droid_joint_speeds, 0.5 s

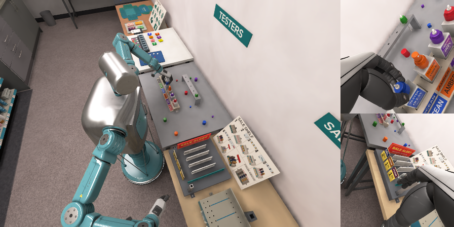R joints 123 116 -113 108 113 -80 -67, 280 -484 188, 0 0 -100, 51 86 0, 96, tips 15 -12 123, 21 106 124, 4 106 125. L joints 68 118 -103 127 54 -17 31, 272 490 101, 0 0 -100, -100 0 0, 19, tips 15 -28 124, 24 -63 126, 6 -63 125. Torso joints 341. Base. Camera 355 -535 1114, -4 56 -83, 100 4 -2

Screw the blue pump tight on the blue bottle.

[0.00, 0.00, 0.00, 0.00, 0.00, 0.00, 0.00, 0.00, 0.000, 0.000, 0.000, 0.000, 0.000, 0.000, 0.000, 0.000, 0.000, -0.72, -0.04, 0.45, -0.10, 0.54, 0.40, -0.54, 0.96, 0.000, 0.000, 0.000, 0.000, 0.000, 0.000, 0.000, 0.000, 0.000, 0.000, 0.000, 0.000, 0.000]
